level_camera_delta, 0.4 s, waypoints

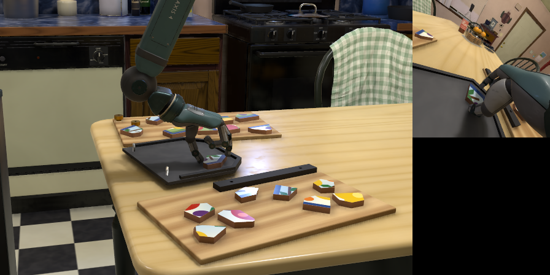R 25 412 1216, 25 96 17, 97 -25 -2, 30, tips 15 15 124, 15 78 125, 6 44 74. Base. Camera 1198, 1 29 96, 100 -2 0

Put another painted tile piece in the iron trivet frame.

R525500495500503500501t500500500m500500500 B500500500
